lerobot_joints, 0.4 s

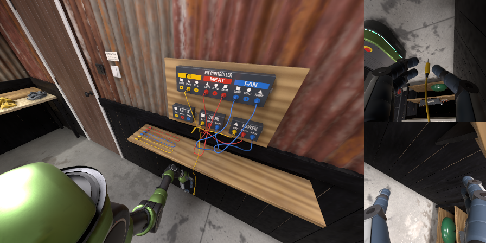R joints 6 -40 132 18 -63 27, 383 -244 738, 85 -24 -47, 23 -63 74, 126, tips 0 -75 146, 12 74 147, -12 74 147. L joints 16 17 55 56 -60 126, 566 217 553, -11 -46 -88, 92 -38 8, 24, tips 0 21 145, 12 -20 147, -12 -20 146. Torso joints 491. Base. Head 27 34. Camera 110 41 1515, 73 38 -57, 46 -89 0
{"right_j1.pos": 6.2, "right_j2.pos": -40.4, "right_j3.pos": 132.0, "right_j4.pos": 17.8, "right_j5.pos": -63.0, "right_j6.pos": 27.3, "right_grip.pos": 100, "right_thumb_x.pos": 0.0, "right_thumb_y.pos": -74.9, "right_thumb_z.pos": 145.6, "right_index_x.pos": 11.5, "right_index_y.pos": 73.7, "right_index_z.pos": 146.7, "right_middle_x.pos": -11.5, "right_middle_y.pos": 73.7, "right_middle_z.pos": 146.7, "left_j1.pos": 15.8, "left_j2.pos": 17.5, "left_j3.pos": 54.5, "left_j4.pos": 55.5, "left_j5.pos": -60.0, "left_j6.pos": 126.5, "left_grip.pos": 19, "left_thumb_x.pos": 0.0, "left_thumb_y.pos": 21.0, "left_thumb_z.pos": 145.5, "left_index_x.pos": 11.5, "left_index_y.pos": -20.0, "left_index_z.pos": 146.6, "left_middle_x.pos": -11.5, "left_middle_y.pos": -20.0, "left_middle_z.pos": 146.5, "t1.pos": 490.9, "forward.pos": 0.0, "left.pos": 0.0, "turn_left.pos": 0.0, "pan.pos": 27.4, "tilt.pos": 34.4}

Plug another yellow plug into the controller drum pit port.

{"right_j1.pos": 6.2, "right_j2.pos": -40.4, "right_j3.pos": 132.0, "right_j4.pos": 17.8, "right_j5.pos": -63.0, "right_j6.pos": 27.3, "right_grip.pos": 100, "right_thumb_x.pos": 0.0, "right_thumb_y.pos": -74.8, "right_thumb_z.pos": 145.6, "right_index_x.pos": 11.5, "right_index_y.pos": 73.6, "right_index_z.pos": 146.8, "right_middle_x.pos": -11.5, "right_middle_y.pos": 73.6, "right_middle_z.pos": 146.8, "left_j1.pos": 14.0, "left_j2.pos": 14.0, "left_j3.pos": 58.6, "left_j4.pos": 56.3, "left_j5.pos": -56.3, "left_j6.pos": 124.4, "left_grip.pos": 12, "left_thumb_x.pos": 0.0, "left_thumb_y.pos": 18.5, "left_thumb_z.pos": 145.5, "left_index_x.pos": 11.5, "left_index_y.pos": -16.6, "left_index_z.pos": 146.6, "left_middle_x.pos": -11.5, "left_middle_y.pos": -16.6, "left_middle_z.pos": 146.5, "t1.pos": 490.9, "forward.pos": 0.0, "left.pos": 0.0, "turn_left.pos": 0.0, "pan.pos": 27.4, "tilt.pos": 34.4}
